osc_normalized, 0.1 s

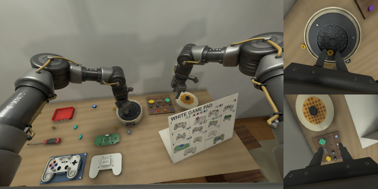R 624 -251 156, 0 0 -100, -100 -5 0, 50. L 547 89 89, 0 0 -100, -75 -66 0, 30. Base. Camera 155 -28 700, 65 1 -76, -1 -100 -2

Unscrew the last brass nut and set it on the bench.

[0.000, 0.000, 0.000, 0.000, 0.000, 0.000, 0.09, 0.000, 0.000, -0.010, 0.000, 0.000, 0.000, 0.45, 0.000, 0.000, 0.000]
